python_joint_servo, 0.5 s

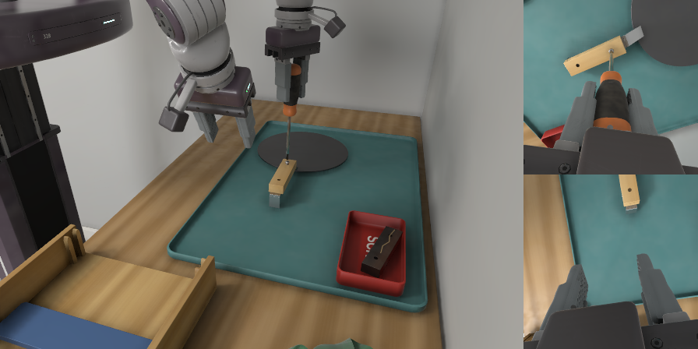R joints 6 27 59 53 38 51 -123, 493 -128 205, -1 48 -88, 100 0 -1, 52. L joints -13 46 23 67 0 44 159, 539 79 213, 0 0 -100, 57 82 0, 30. Torso joints 908. Base. Camera 713 -659 456, -26 83 -49, 95 30 0
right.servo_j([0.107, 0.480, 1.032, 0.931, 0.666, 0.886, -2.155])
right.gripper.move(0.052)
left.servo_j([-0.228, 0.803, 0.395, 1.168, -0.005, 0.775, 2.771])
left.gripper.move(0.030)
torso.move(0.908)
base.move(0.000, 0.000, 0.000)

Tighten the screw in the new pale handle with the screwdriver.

right.servo_j([0.107, 0.485, 1.028, 0.927, 0.665, 0.888, -2.153])
left.servo_j([-0.228, 0.825, 0.400, 1.158, -0.003, 0.757, 2.365])
left.gripper.move(0.021)
